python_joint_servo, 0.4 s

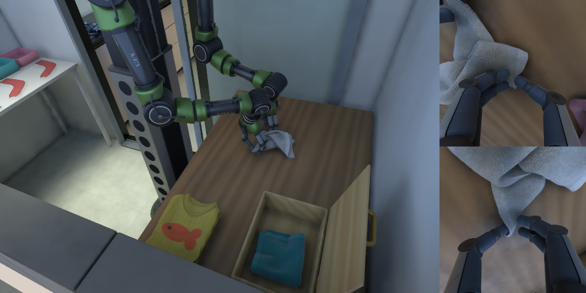R joints -42 0 87 19 -101 53, 356 32 22, 27 -5 -96, 95 -17 28, 12, tips 0 -13 142, 12 16 145, -12 16 145. L joints -12 -12 98 -14 -108 -34, 361 169 20, 17 -17 -97, -70 67 -24, 8, tips 0 11 142, 12 -13 144, -12 -13 144. Torso joints 745. Base. Camera 659 -713 813, -39 61 -69, 87 48 -7
right.servo_j([-0.732, 0.000, 1.510, 0.328, -1.766, 0.928])
right.gripper.move(0.012)
right.move_thumb(0.000, -0.013, 0.142)
right.move_index(0.012, 0.016, 0.145)
right.move_middle(-0.012, 0.016, 0.145)
left.servo_j([-0.214, -0.208, 1.710, -0.247, -1.891, -0.587])
left.gripper.move(0.008)
left.move_thumb(0.000, 0.011, 0.142)
left.move_index(0.012, -0.013, 0.144)
left.move_middle(-0.012, -0.013, 0.144)
torso.move(0.745)
base.move(0.000, 0.000, 0.000)

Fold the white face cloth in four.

right.servo_j([-0.742, -0.007, 1.514, 0.330, -1.759, 0.937])
right.gripper.move(0.000)
right.move_thumb(0.000, -0.003, 0.139)
right.move_index(0.012, 0.005, 0.142)
right.move_middle(-0.012, 0.005, 0.142)
left.servo_j([-0.202, -0.227, 1.728, -0.220, -1.842, -0.590])
left.gripper.move(0.000)
left.move_thumb(0.000, -0.003, 0.137)
left.move_index(0.012, 0.001, 0.141)
left.move_middle(-0.012, 0.001, 0.141)
